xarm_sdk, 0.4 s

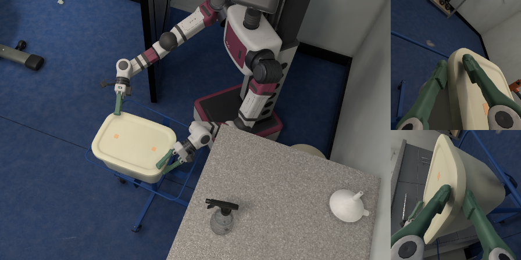R 682 26 697, 47 80 -36, -11 -35 -93, 18. L 601 349 696, 93 20 -29, 35 -36 87, 24. Camera 792 973 2144, -23 -44 -87, -91 41 4
right.set_servo_cartesian([682.2, 26.1, 696.6, -111.4, -4.3, -28.7])
right.set_gripper_position(156)
left.set_servo_cartesian([600.7, 348.7, 696.5, 108.7, -23.8, 94.5])
left.set_gripper_position(203)

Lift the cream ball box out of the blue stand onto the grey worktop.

right.set_servo_cartesian([682.0, 27.2, 698.2, -111.3, -4.7, -28.7])
right.set_gripper_position(4)
left.set_servo_cartesian([600.4, 347.6, 698.4, 108.5, -23.6, 94.5])
left.set_gripper_position(0)
